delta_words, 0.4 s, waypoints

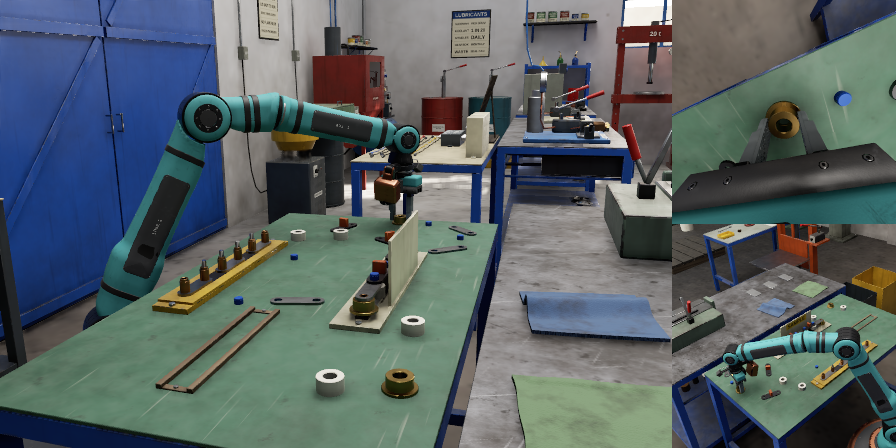R 179 407 1741, 0 100 0, 88 0 -47, 38. Base. Camera 429, 0 24 97, 100 2 0

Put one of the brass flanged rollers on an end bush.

R left 122 up 46 near 82 tipaway 0 close 9 B500500500
